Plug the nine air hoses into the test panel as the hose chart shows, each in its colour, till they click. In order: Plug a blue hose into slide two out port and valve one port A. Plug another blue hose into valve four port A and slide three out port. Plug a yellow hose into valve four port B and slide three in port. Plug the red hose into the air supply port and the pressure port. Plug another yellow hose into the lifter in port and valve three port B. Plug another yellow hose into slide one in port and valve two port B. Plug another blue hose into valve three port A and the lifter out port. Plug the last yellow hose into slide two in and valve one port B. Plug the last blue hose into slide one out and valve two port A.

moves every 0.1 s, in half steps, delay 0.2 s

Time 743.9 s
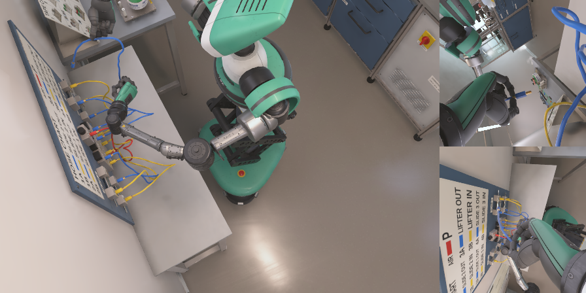C568 R396720426482541410477587544000t518545606i518560607m507545563r490543556l478541551e434728520 L397786430442519580418491443000t518463606i520447607m507457570r491460562l479461556e479764346

Lm500500497r500500497l500500498
Lt502485491i503515490m500500497l500500498
Lt501489494i502511493m500500497r499499497l500499498
Lt501490495i502510494m500500497l500499498
Lm500499498
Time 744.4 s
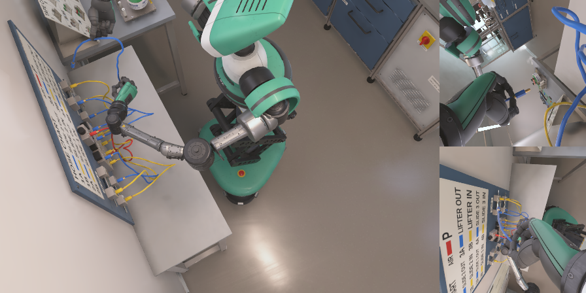C568 R396720426482541410477587544000t518545606i518560607m507545563r490543556l478541551e434728520 L397786430442519580418491443000t517463606i519447607m507456566r491460559l479460553e479764346

Lr500499499l500499499
hold
hold
L513476484489502509500m500499499r500498499
L524450464476502516500
L536424446468504522500t502489494i503511493
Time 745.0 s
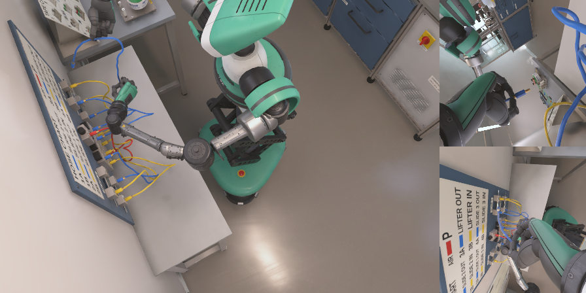C568 R396720426482541410477587544000t518545606i518560607m507545563r490543556l478541551e434728520 L397786430443519580418491443000t517463606i519446608m507456563r490458556l478458551e480763345

R507502495501500497500 L543418441462504524500t501490495i502510494e543406448
R523516482500502494500 L546412438461504525500t502489494i503511493e547396457
R541534464499504487500 L544410439459504526500t502486493i503513492e551400466
R560550445499504481500 L543410437459506526500t502484491i503515490
R570562434499506477500 L545414436459506526500t503482489i504517488
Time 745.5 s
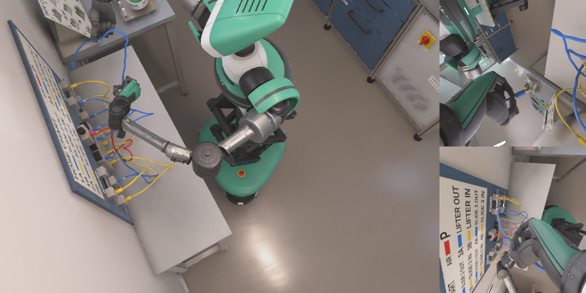C568 R398722424483541410480588544000t518545606i518560607m507545563r490543556l478541551e434728520 L406768416439530574422459453000t517463606i519446608m507455562r490457556l478458551e491740332

R575562430499506477500 L543410437461504525500t503480487i504519486
R575564430496506476500 L543410437461504525500t503479485i504521484
R576564432496504476500 L544412439459504526500t503479486
R576564432496504476500e484494461 L544412439459504526500
R574564433498506475500e485490459 L542410439459504526500i504520485
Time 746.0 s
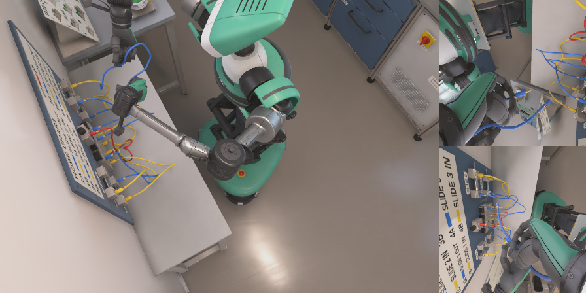C568 R418739405486542410502590543000t518545606i518560607m507545563r490543556l478541551e430728513 L418744397433540562436427478000t518462605i519447608m507455562r490457556l478458551e506723328

R573564431498506475500e484492455 L543412437459504526500
R571562432498506475500 L543412437459504526500
R571558436497504477500 L543412437461504525500e556462505
R559548448497504482500 L541412438461504525500
R543536463498502486500 L541412438459504526500
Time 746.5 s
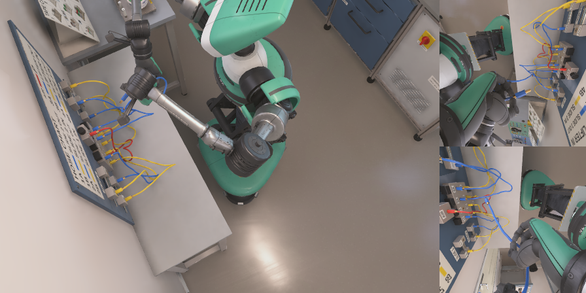C568 R435754390490544411521589541000t518545606i518560607m507545563r490543556l478541551e426727500 L427724383426544551452412506000t518462606i519447608m507455562r490457556l478458551e520712328

R522518480t502512489i503486491m500500502r500499502l500499501 L540414440459504526500
Rt501496498i501498498m500499507r500499503l500499503 L538416441462504524500
Rt499483501i499507500m500499509r500498508l501498507 L532430452470502521500
Rt499481501i498509501m500500506r500499505l501498507 L524450464478502515500
Rt498483501i498509501m500500505 L512474482486500508500
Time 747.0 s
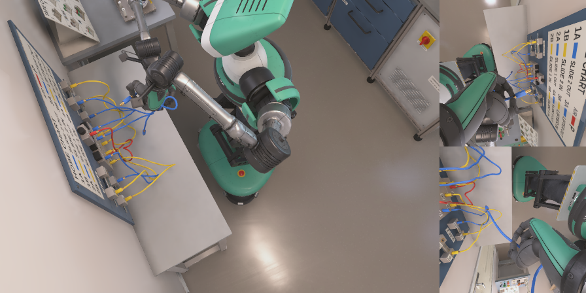C568 R442760383492543410529587540000t519542605i519559607m507544568r490542558l478540553e424727495 L437703367418542539473411537000t518462606i519447608m507455562r490457556l478458551e531708328

R498498505t499494500i499503501r500500502 L503490492t503482489i504517488
R500488526 Lt502486492i503514491m500500499r499499499l500499499
R503480549498502496500t500502500i500499500r500500502 Lt501490495i502510494
R507492553497504482500r500500502 Lr500500499
R509516544497508467500 Lm500500501
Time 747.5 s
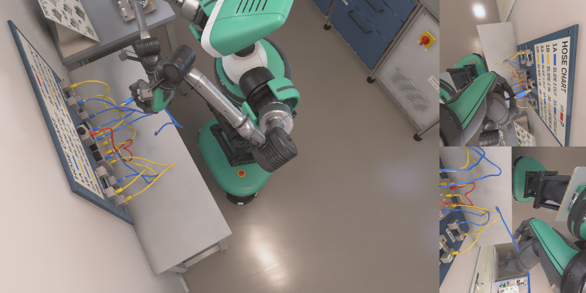C568 R442758386492543410529587539016t517525607i517568608m507543574r490541564l479539559e425728500 L439698363416541536477413545000t518463606i519447608m507455562r490456555l478458551e533707329

R508540525498512453500
R506554508497514445500
R505562502495514441500e498554531
R505562502493514442500
R506562504494514444500
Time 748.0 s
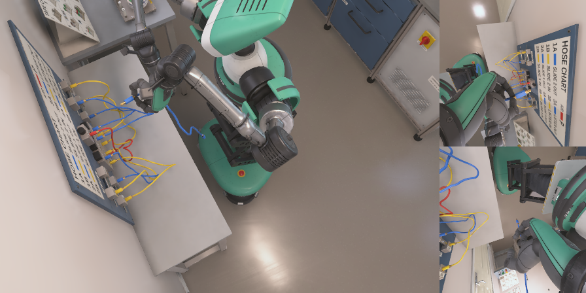C568 R445766394499542409561572533015t517526607i517568608m507543574r490541566l479539559e425739510 L440698363416541536477413545000t518463606i519446608m507455562r490457555l478457550e533707329

R509562505494514444500
R508562503493514442500
R506562504493514442500
R503560503495514446500
R503556503497512450500
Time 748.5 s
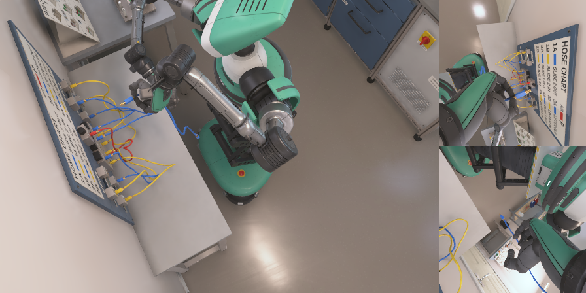C568 R447783395507535407594530518015t517526607i517568608m507543574r490541566l479539559e426754516 L440698363416541536477413545000t518463606i519446608m507455562r490457555l478457550e533707329

R505544502497510460500
R505532502497508471500
R503516501498504484500
hold
hold
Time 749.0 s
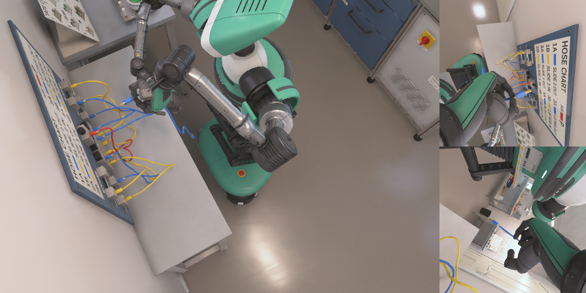C568 R448792395509530405599500510015t517526607i517568608m507543574r490541566l479539559e428763518 L439698363416541536477413545000t518463606i519446608m507455562r490457555l478457550e533707329

hold
hold
hold
hold
hold
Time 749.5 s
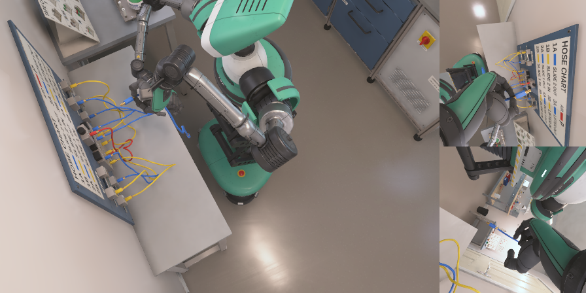C568 R448792395510530405599499510015t517526607i517568608m507543574r490541566l479539559e428763518 L440698363416541536477413545000t518463606i519446608m507455562r490457555l478457550e533707329

hold
hold
hold
hold
hold
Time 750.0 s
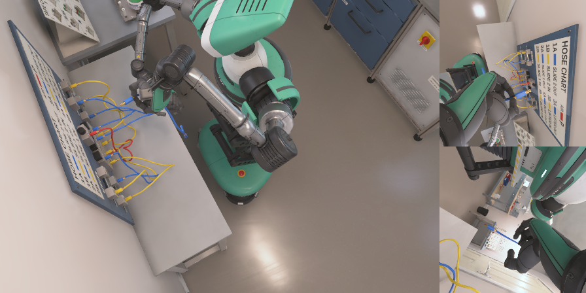C568 R448792395510530405599499510015t517526607i517568608m507543574r490541566l479539559e428763518 L440698363416541536477413545000t518463606i519446608m507455562r490457555l478457550e533707329

hold
hold
hold
hold
hold
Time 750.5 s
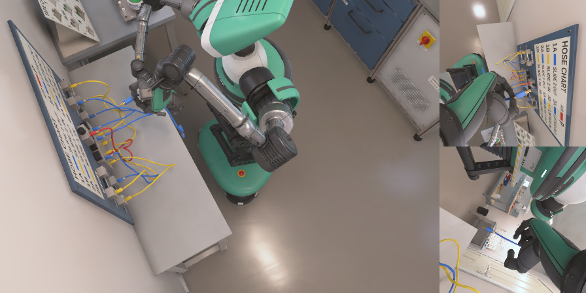C568 R448792395510530405599499510015t517526607i517568608m507543574r490541566l479539559e428763518 L440698363416541536477413545000t518463606i519446608m507455562r490457555l478457550e533707329

hold
hold
hold
hold
hold
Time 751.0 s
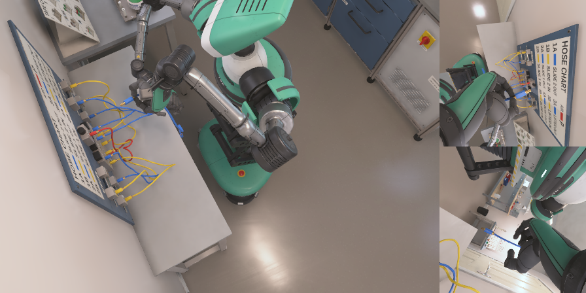C568 R448792395510530405599499510015t517526607i517568608m507543574r490541566l479539559e428763518 L440698363416541536477413545000t518463606i519446608m507455562r490457555l478457550e533707329

hold
hold
hold
hold
hold
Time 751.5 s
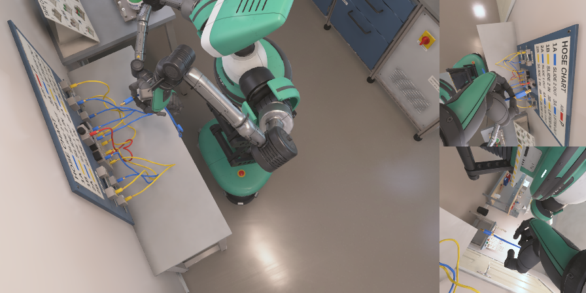C568 R448792395510530405599499510015t517526607i517568608m507543574r490541566l479539559e428763518 L440698363416541536477413545000t518463606i519446608m507455562r490457555l478457550e533707329

hold
hold
hold
hold
hold
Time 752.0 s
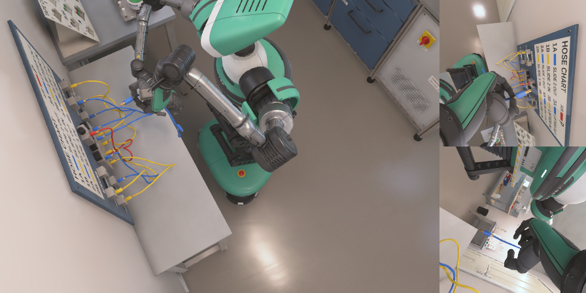C568 R448792395510530405599499510015t517526607i517568608m507543574r490541566l479539559e428763518 L440698363416541536477413545000t518463606i519446608m507455562r490457555l478457550e533707329

hold
hold
hold
hold
hold
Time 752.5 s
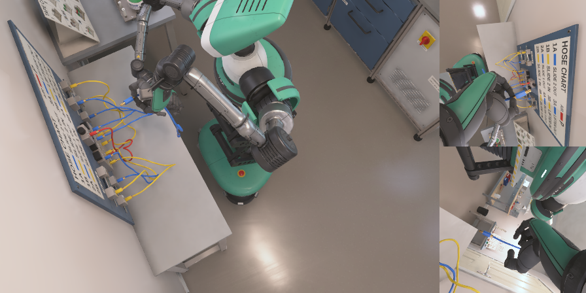C568 R448792395510530405599499510015t517526607i517568608m507543574r490541566l479539559e428763518 L440698363416541536477413545000t518463606i519446608m507455562r490457555l478457550e533707329

R507520491504488505500
R514540481509478507500
R518556471513470510500e465504426
R519558466515468509500
R519548462512474508500
R520530459506484504500
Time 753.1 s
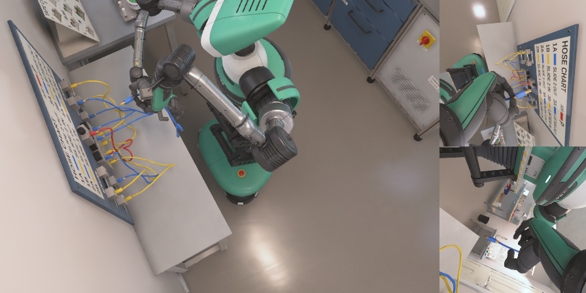C568 R452803390525537411596504528014t517526607i517568608m507543574r490541566l479539559e422765506 L439698363416541536477413545000t518463606i519446608m507455562r490457555l478457550e533707329

R518516460503494503500
R516508465
R508502477
hold
hold
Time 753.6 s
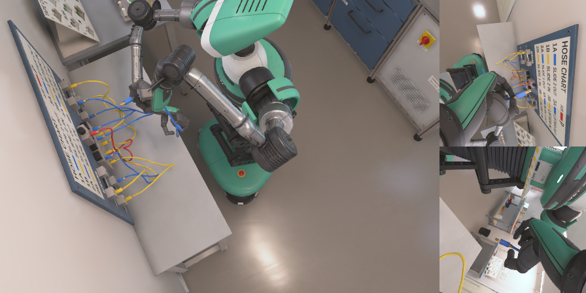C568 R456807382531541414593504536014t517526607i517568608m507543574r490541566l479539559e419766493 L440698363416541536477413545000t518463606i519446608m507455562r490457555l478457550e533707329

R501498502
hold
hold
R497500499499500498500t501504500i501496500
R496500500t501504498i501495498m500500499r500500499
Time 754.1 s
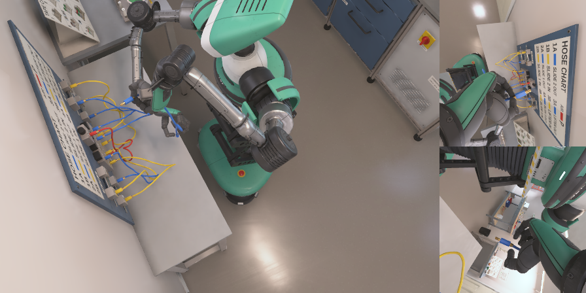C568 R456807382530541414593505535014t517526607i517568608m507543574r490541566l479539559e419766493 L440698363416541536477413545000t518463606i519446608m507455562r490457555l478457550e533707329

R496500500t500501500i500498500m499500500r499500500
Rt500502500i500496500
R500498500t500502501i500496501r500500501
Rt500503500
Rt500503500i501495500
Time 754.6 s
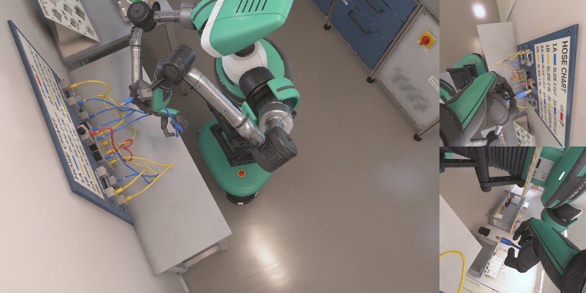C568 R455807381531540414594504535007t517531606i518562608m506543574r490540566l479539559e419767493 L439698363416541536477413545000t518463606i519446608m507455562r490457555l478457550e533707329

Rt500503500i501495500
Rt500503500i500495500
Rt500503500i500495500
Rt500503500i500495500
Rt500503500i501495499
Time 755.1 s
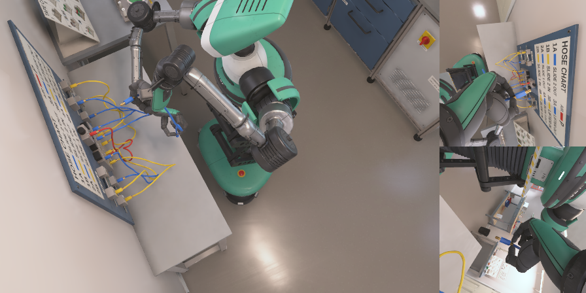C568 R455807381531540414594504535000t517534607i519556608m506543574r490540566l479539559e419767493 L440698363416541536477413545000t518463606i519446608m507455562r490457555l478457550e533707329

Rt500504497i501494496r500500499
Rt502514491i503486490m500500497r500500497l500501498
Rt503521486i505480484l501500497
Rt503522486i505479484m501500497r500500497l501501497
Rt503521486m501500497r500500497l501501497
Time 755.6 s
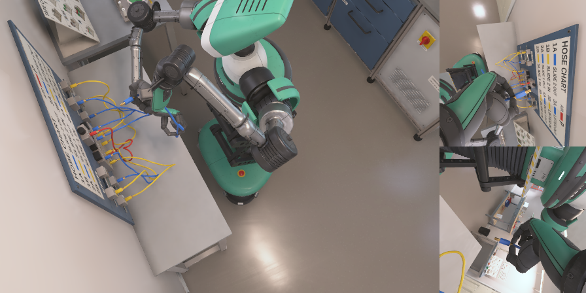C568 R455807381531540414594504535000t518537606i519553607m506543572r490540564l479539558e419767493 L440698363416541536477413545000t518463606i519446608m507455562r490457555l478457550e533707329

Ri505480485m500500497r500500497
Rm500500497r500500497l500500498
Rm500500497r500500497l500500498
Rt503522486m500500497l500500498
Rm500500497r500501497l500501498
